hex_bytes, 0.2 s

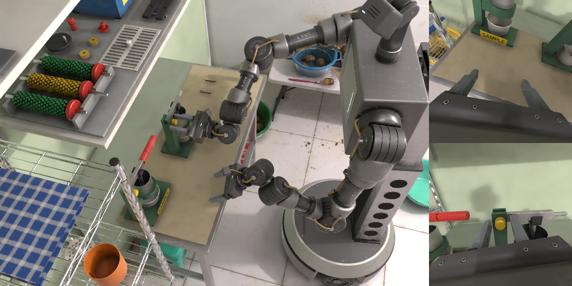R -231 1159 958, -95 1 31, 30 -17 94, 40. L -92 1280 745, -76 64 12, 16 0 99, 92. Base. Camera 1371, -6 80 59, 100 7 0

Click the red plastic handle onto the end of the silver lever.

800800800800800800A2280080080080080080028E800800800
